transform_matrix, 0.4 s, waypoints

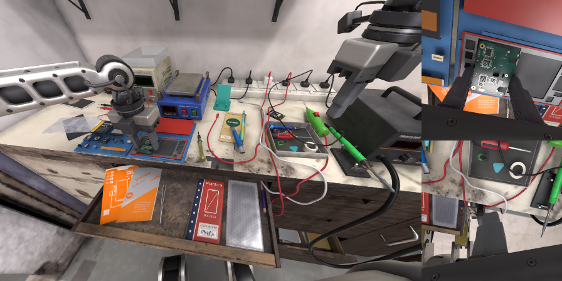R 330 -300 271, 0 0 -100, 17 -98 0, 0. L 444 144 114, -4 0 -100, -28 -96 1, 49. Base. Head -8 45. Camera 121 -11 431, 70 -10 -71, -14 -99 0
right matrix: 0.985 0.173 0.001 0.330 0.173 -0.985 -0.003 -0.300 0.001 0.003 -1.000 0.271; gripper: 0.000
left matrix: 0.960 -0.275 -0.043 0.444 -0.275 -0.961 0.003 0.144 -0.042 0.009 -0.999 0.114; gripper: 0.049
base: 0.000 0.000 0.000
head: -0.139 0.785

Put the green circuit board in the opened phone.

right matrix: 0.985 0.172 0.005 0.330 0.172 -0.985 -0.001 -0.300 0.005 0.002 -1.000 0.271
left matrix: 0.960 -0.279 -0.039 0.446 -0.279 -0.960 -0.004 0.145 -0.036 0.014 -0.999 0.112; gripper: 0.047
base: 0.000 0.000 -0.001
head: -0.139 0.782
